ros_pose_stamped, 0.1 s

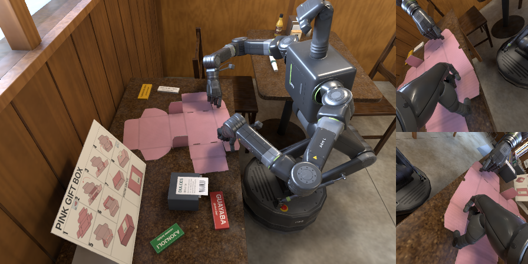R 430 -181 13, 0 -9 -100, 0 100 -9, 35, tips 17 8 112, 17 72 107, 6 43 68, -10 40 61, -21 40 55. L 430 123 13, 0 9 -100, 0 100 9, 34, tips 17 -9 112, 17 -73 107, 7 -43 68, -10 -41 61, -22 -40 55. Base. Camera 690 922 899, -10 -71 -70, -99 15 0
right_pose: {position: {x: 0.4301, y: -0.1807, z: 0.0133}, orientation: {x: -0.003, y: 0.999, z: -0.043, w: 0.001}}
right_gripper: {position: 0.0352}
right_thumb: {thumb_x: 0.0173, thumb_y: 0.0077, thumb_z: 0.1121}
right_index: {index_x: 0.0167, index_y: 0.0725, index_z: 0.1068}
right_middle: {middle_x: 0.0063, middle_y: 0.0433, middle_z: 0.0680}
right_ring: {ring_x: -0.0098, ring_y: 0.0405, ring_z: 0.0607}
right_little: {little_x: -0.0215, little_y: 0.0396, little_z: 0.0552}
left_pose: {position: {x: 0.4298, y: 0.1230, z: 0.0132}, orientation: {x: 0.002, y: 0.999, z: 0.046, w: 0.000}}
left_gripper: {position: 0.0344}
left_thumb: {thumb_x: 0.0173, thumb_y: -0.0087, thumb_z: 0.1118}
left_index: {index_x: 0.0167, index_y: -0.0727, index_z: 0.1071}
left_middle: {middle_x: 0.0065, middle_y: -0.0435, middle_z: 0.0682}
left_ring: {ring_x: -0.0100, ring_y: -0.0410, ring_z: 0.0607}
left_little: {little_x: -0.0216, little_y: -0.0396, little_z: 0.0550}
base: {forward: 0.0000, left: 0.0000, turn_left: 0.000}

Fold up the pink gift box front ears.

right_pose: {position: {x: 0.4281, y: -0.1669, z: 0.0263}, orientation: {x: -0.005, y: 0.999, z: 0.047, w: -0.001}}
right_gripper: {position: 0.0211}
right_thumb: {thumb_x: 0.0163, thumb_y: 0.0228, thumb_z: 0.1025}
right_index: {index_x: 0.0165, index_y: 0.0756, index_z: 0.1070}
right_middle: {middle_x: 0.0062, middle_y: 0.0432, middle_z: 0.0741}
right_ring: {ring_x: -0.0100, ring_y: 0.0398, ring_z: 0.0659}
right_little: {little_x: -0.0211, little_y: 0.0389, little_z: 0.0600}
left_pose: {position: {x: 0.4280, y: 0.1090, z: 0.0266}, orientation: {x: 0.006, y: 0.999, z: -0.045, w: -0.001}}
left_gripper: {position: 0.0202}
left_thumb: {thumb_x: 0.0158, thumb_y: -0.0228, thumb_z: 0.1033}
left_index: {index_x: 0.0165, index_y: -0.0756, index_z: 0.1078}
left_middle: {middle_x: 0.0065, middle_y: -0.0424, middle_z: 0.0730}
left_ring: {ring_x: -0.0102, ring_y: -0.0403, ring_z: 0.0660}
left_little: {little_x: -0.0212, little_y: -0.0389, little_z: 0.0598}
base: {forward: 0.0001, left: 0.0000, turn_left: 0.000}
